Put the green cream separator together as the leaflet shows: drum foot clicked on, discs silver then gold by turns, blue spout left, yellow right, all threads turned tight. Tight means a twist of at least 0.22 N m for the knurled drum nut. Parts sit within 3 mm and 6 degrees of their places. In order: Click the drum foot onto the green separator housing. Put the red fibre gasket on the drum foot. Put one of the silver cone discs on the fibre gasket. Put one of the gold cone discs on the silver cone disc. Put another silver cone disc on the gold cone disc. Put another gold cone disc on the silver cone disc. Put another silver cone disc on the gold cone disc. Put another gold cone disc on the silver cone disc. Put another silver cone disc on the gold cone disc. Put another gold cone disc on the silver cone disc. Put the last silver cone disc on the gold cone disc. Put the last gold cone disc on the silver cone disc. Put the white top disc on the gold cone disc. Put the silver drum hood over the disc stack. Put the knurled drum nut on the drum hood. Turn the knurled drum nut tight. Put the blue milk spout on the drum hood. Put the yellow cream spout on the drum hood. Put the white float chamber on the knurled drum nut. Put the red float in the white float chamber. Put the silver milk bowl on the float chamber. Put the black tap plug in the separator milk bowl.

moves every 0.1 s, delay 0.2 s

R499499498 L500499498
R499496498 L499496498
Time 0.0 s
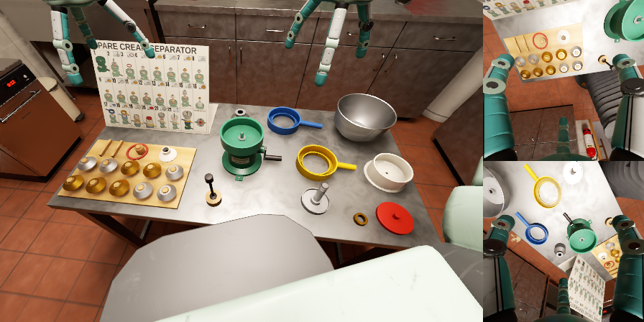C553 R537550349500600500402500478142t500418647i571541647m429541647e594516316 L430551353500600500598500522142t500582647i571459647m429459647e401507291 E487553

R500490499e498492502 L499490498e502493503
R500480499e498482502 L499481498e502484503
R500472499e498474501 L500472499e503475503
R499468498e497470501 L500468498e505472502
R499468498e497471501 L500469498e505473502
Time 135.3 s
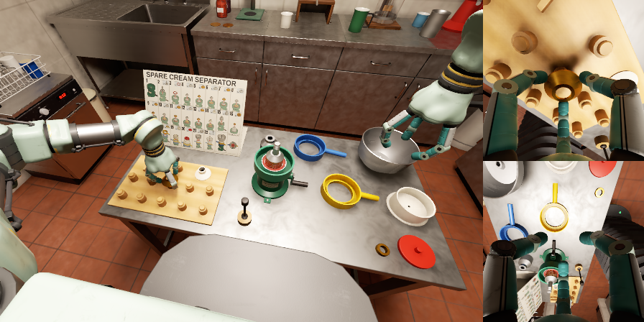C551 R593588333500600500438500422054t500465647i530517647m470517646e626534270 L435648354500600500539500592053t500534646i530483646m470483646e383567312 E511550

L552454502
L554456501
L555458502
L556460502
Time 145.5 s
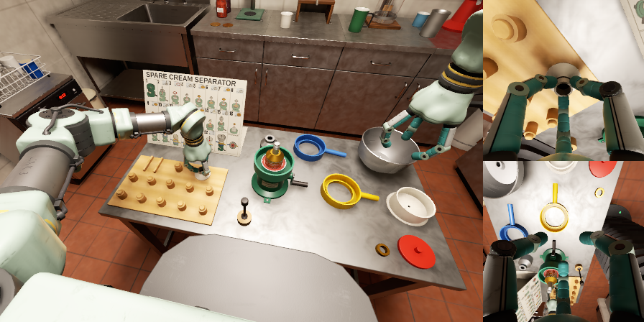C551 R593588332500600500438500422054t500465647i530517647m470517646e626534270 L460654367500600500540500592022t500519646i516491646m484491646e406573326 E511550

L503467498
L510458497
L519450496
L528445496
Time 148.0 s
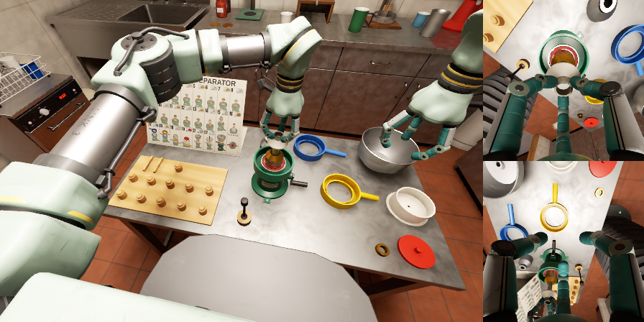C551 R593588332500600500438500422054t500465647i530517647m470517646e626534270 L524602357500600500540500592022t500519646i517491646m484491646e457543335 E511550

L497499499
hold
Lm514510492
hold
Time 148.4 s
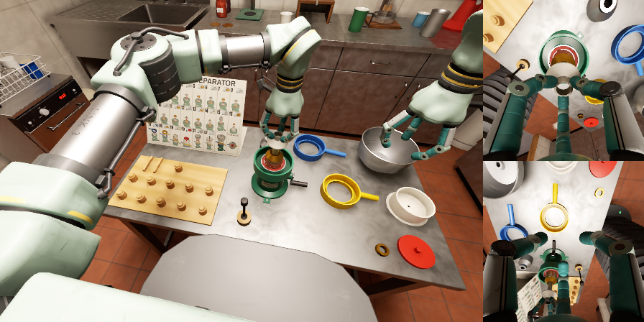C551 R593588332500600500438500422054t500465647i530517647m470517646e625534270 L524602357500600500540500592022t500519646i517491646m484491646e457543335 E511550

hold
L499504498
L499512498
L499522499
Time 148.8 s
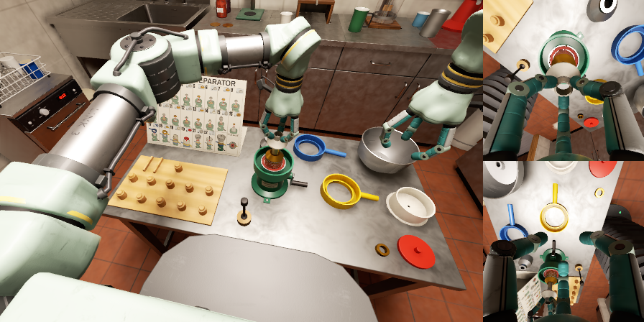C551 R593588332500600500438500422054t500465647i530517647m470517646e625534270 L524602357500600500540500592022t500519646i516491646m484491646e457544335 E511550

L499528499
L499527499
L498523499
L498516499
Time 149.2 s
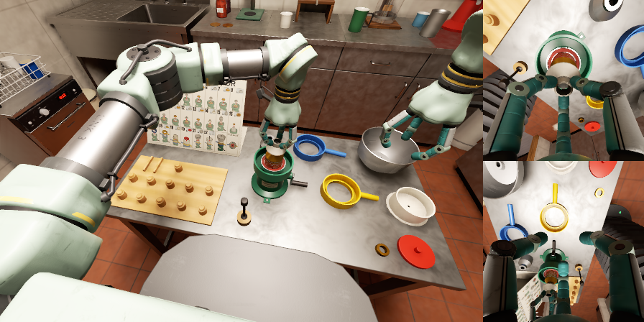C551 R593588332500600500438500422054t500465647i530517647m470517646e625534270 L524612357500600500540500592022t500519646i516491646m484491646e457550335 E511550

L498511499
L499505499
hold
hold
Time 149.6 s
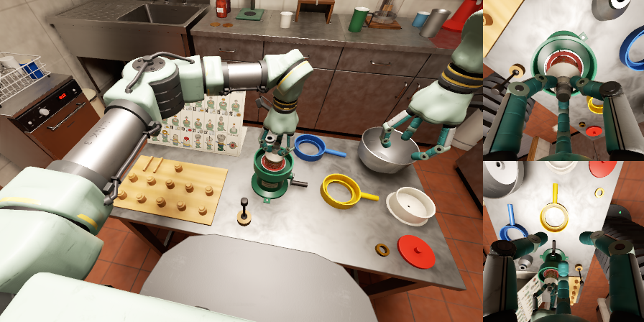C551 R593588332500600500438500422054t500465647i530517647m470517646e625534270 L524617357500600500540500592022t500519646i516491646m484491646e457553335 E511550

hold
L499498499500499500500t500491496i490507495m511507495
L499498499500497500500t500497499i497502499m504502499
L499498499500496500500t500501500i501500500m499500500
L498497499t500502500i502499500m498499500
L498489498500498500500t500503500i502498500m497499500
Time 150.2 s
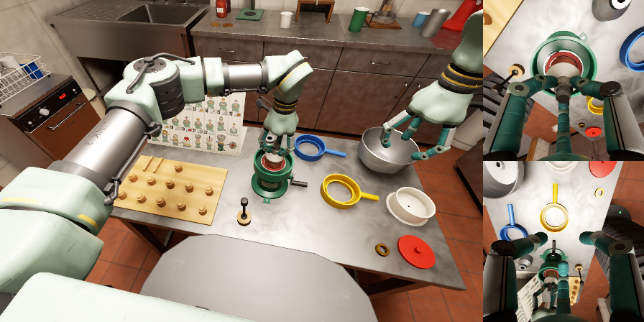C551 R593588332500600500438500422054t500465647i530517647m470517646e625534270 L524617357500600500538500593023t500520646i517490646m483491646e457553335 E511550

L498478498t500504500i503498500m497498500
L499464499t500512500i510494500m490494500
L499457499t500511500i510494500m490494500
L499461499500503500500t500508500i508495500m492495500
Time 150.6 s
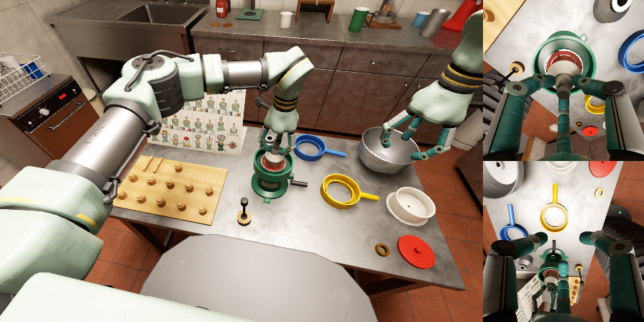C551 R593588332500600500438500422054t500465647i530517647m470517646e625534270 L524612357500600500535500594031t500525647i520488646m480489646e457549335 E511550

L499472498500505500500
L499485498
Lm499499500
hold
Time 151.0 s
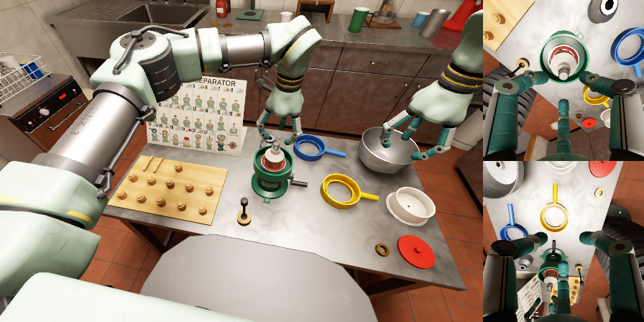C551 R593588332500600500438500422054t500465647i530517647m470517646e625534270 L524600357500600500539500592052t500535647i529483646m471483646e457541335 E511550

hold
B501498497
B503493487
B507485473
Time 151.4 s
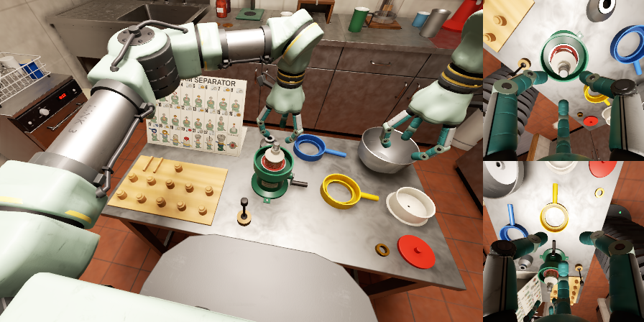C551 R593588332500600500438500422054t500465647i530517647m470517646e626534270 L524599357500600500539500592053t500535647i530483646m470483646e458541334 E511550

B510476458
B513469446
B515463436
B517459429
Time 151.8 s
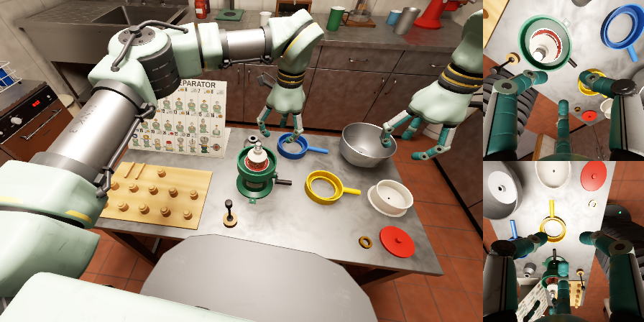C551 R594588332500600500438500422054t500465647i530517647m470517646e627534269 L525599357500600500539500592053t500535647i530483646m470483646e460541334 E511550

B517457425
B517457424
B517458426
B516461431
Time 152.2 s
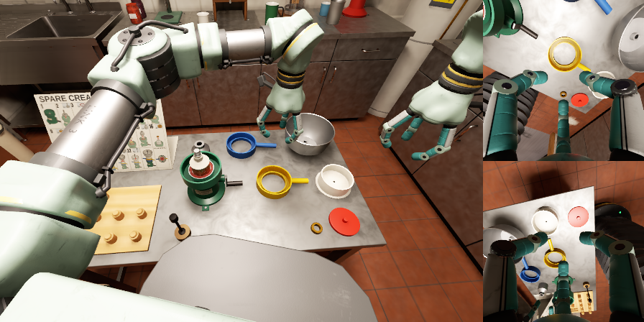C551 R593588332500600500438500422054t500465647i530517647m470517646e622534272 L524600357499600500539501592053t500535647i530483646m470483646e452541332 E511550

B514466439
B512472450
B509479463
L495498499 B505488478
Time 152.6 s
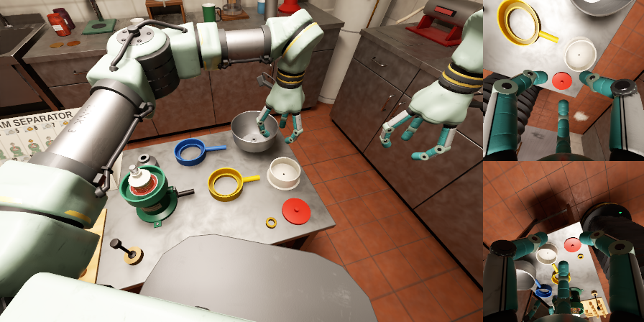C551 R592588332499600500438500422054t500465647i530517647m470517646e622534271 L523599357499600500539501592053t500535647i530483646m470483646e452541333 E511550

B502496492
hold
hold
hold
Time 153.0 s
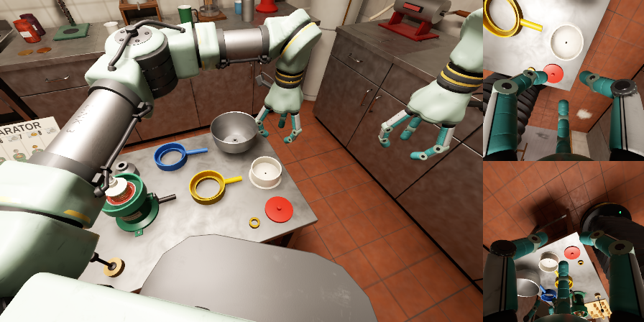C551 R592588332500600500438500421054t500465647i530517647m470517646e625534270 L523599357499600500539500592053t500535647i530483646m470483646e455541335 E511550

hold
hold
hold
hold
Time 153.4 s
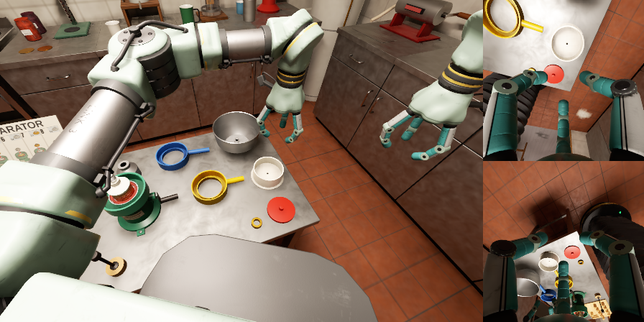C551 R593588332500600500438500422054t500465647i530517647m470517646e625534270 L524599357499600500539500592053t500535647i530483646m470483646e457541334 E511550

hold
hold
hold
hold
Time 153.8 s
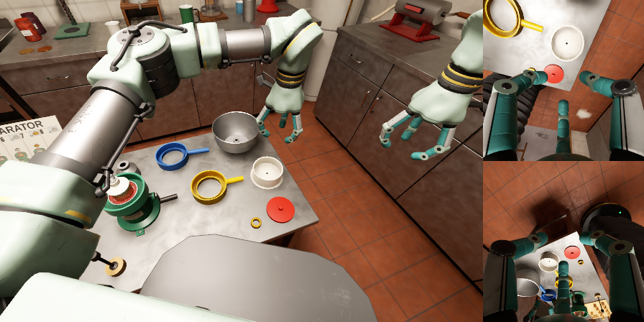C551 R593588332500600500438500422054t500465647i530517647m470517646e626534270 L524599357500600500539500592053t500535647i530483646m470483646e457541334 E511550

E504500
E520500
E541500
E554500
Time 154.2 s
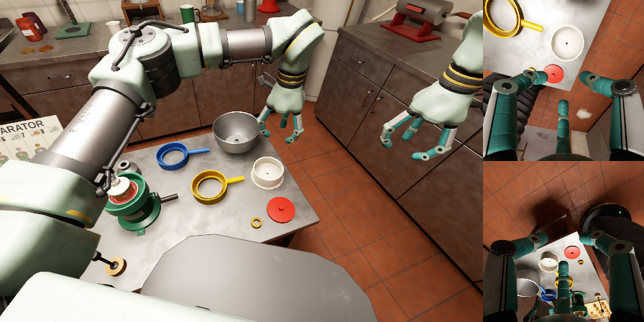C551 R595588330500600500436500423054t500465647i530517647m470517646e626534267 L526599356499600500541500591053t500535647i530483646m470483646e459541335 E512550

E546500
hold
hold
hold
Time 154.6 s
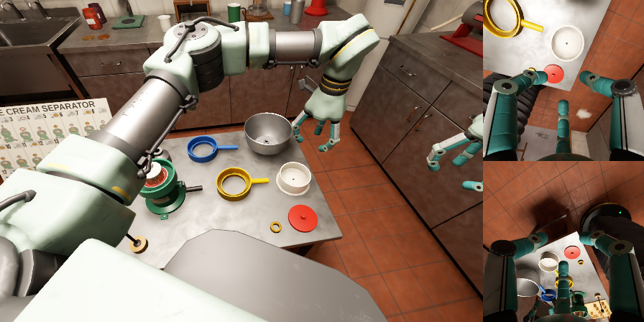C551 R612588310500600500423500436054t500465647i530517647m470517646e631534242 L550599348500600500558500582053t500535647i530483646m470483646e480541340 E523550

hold
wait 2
R505498496t500502500i498499500m501500500 L489501502
R514498492t500505500i496498500m504498500 L479504505
R527498486t500505500i496498500 L463509510
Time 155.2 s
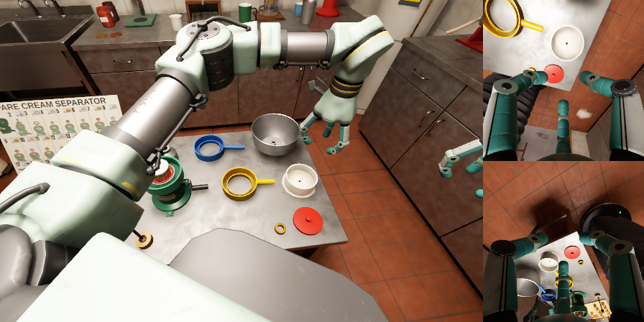C551 R614588308500600500422500437052t500467647i529517647m470517646e631534239 L550600348499600500559500581053t500535647i530483646m470483646e481541341 E524550

R536498481t500505500i496498500m504498500 L452513513
R541498479i496498500m504498500 L442516516
R541498479t500503499i496498499m503498499 L438517516
R533498483t500509497i488493496m511493496 L436518517
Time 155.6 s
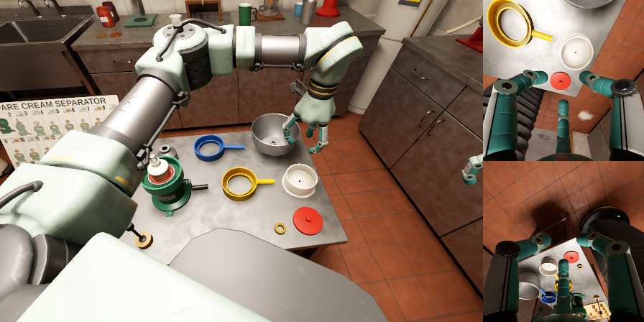C551 R625588302500600500422500437042t500472647i525515647m474515646e633535232 L536604353500600500559500581053t500535647i530483646m470483646e466544346 E524550

R524498488t500502499i497498499m502499499 L436518517
R512499493t500505499i493496498m507496498 L437518518
Rt500495502i505503502m496502502 L437518518
Rt500496502m496502502 L437518517
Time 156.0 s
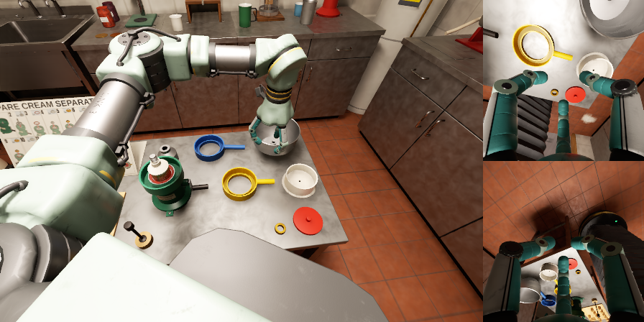C551 R636588297499600500422500437028t500477645i518511645m481511644e635535226 L514611359500600500559500581053t500535647i530483646m470483646e444548348 E524550

L436518517
L437517517
L437517517
L437517517
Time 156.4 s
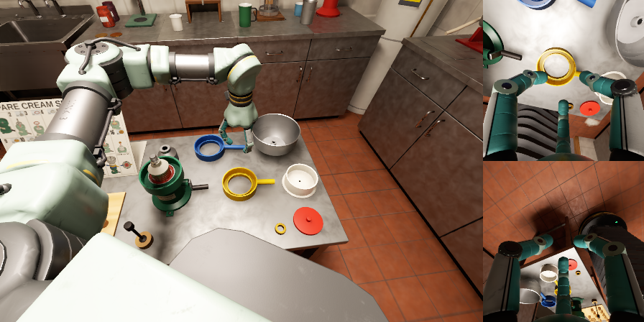C551 R636588297500600500422500437037t500473647i523513646m477513646e635535226 L491618366500600500559500581053t500535647i530483646m470483646e424551345 E524550

L437518517
L437518518
L437518518
L437517517
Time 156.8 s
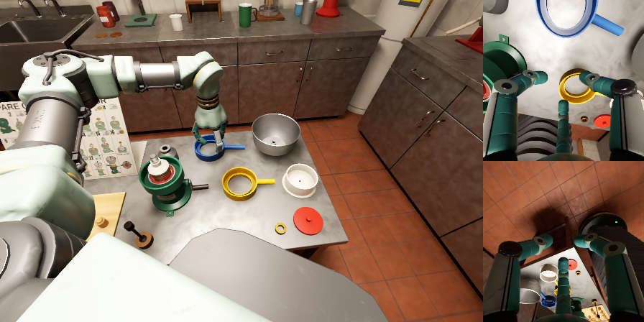C551 R636588297500600500422500437037t500473647i523513646m477513646e635535226 L469625373500600500559500581053t500535647i530483646m470483646e408554339 E524550

L437518517
L438517517
L438517517
L441517516
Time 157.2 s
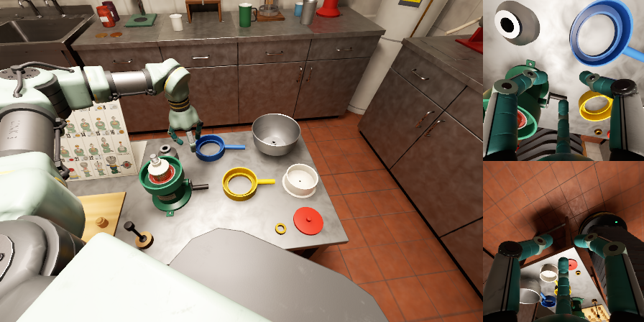C551 R636588297500600500422500437037t500473647i523513646m477513646e635535226 L446631380500600500559500581053t500535647i530483646m470483646e397557332 E524550

L445515515
L457512512
L469507508501500500500
L484503503
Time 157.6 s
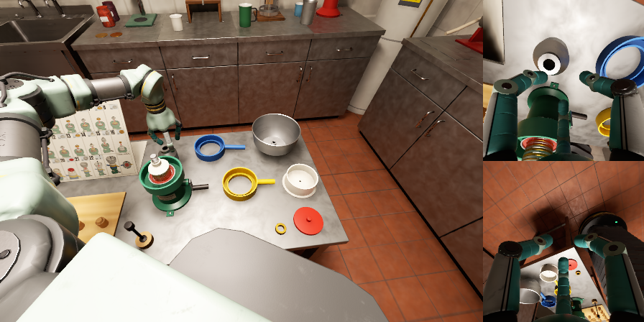C551 R636588297500600500422500437037t500473647i523513646m477513646e635535226 L427638386500600500559500581053t500535647i530483646m470483646e392559328 E524550

L493500501
hold
hold
hold
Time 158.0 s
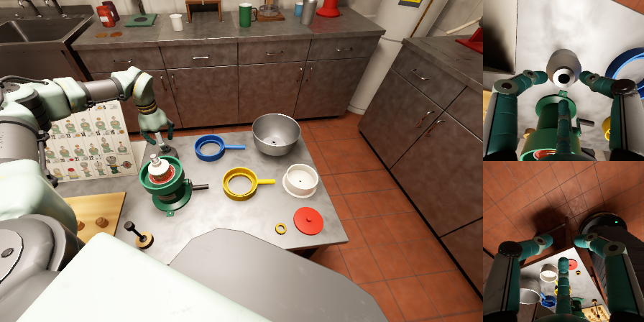C551 R636588297500600500422500437037t500473647i523513646m477513646e635535226 L422639388500600500559500581053t500535647i530483646m470483646e391559327 E524550

hold
hold
L502498498
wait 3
L500504499
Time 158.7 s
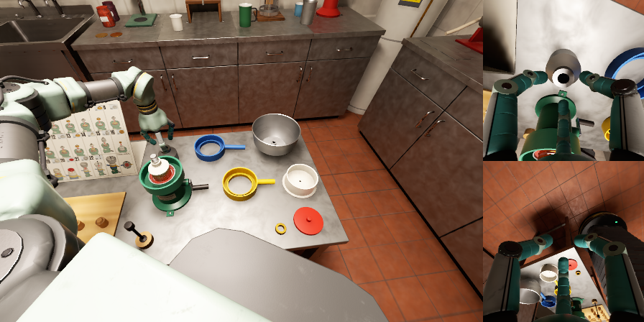C551 R636588297500600500422500437037t500473647i523513646m477513646e635535226 L423639387500600500559500581053t500535647i530483646m470483646e391559327 E524550

L500510499
L500515499
L500516498
L500514499
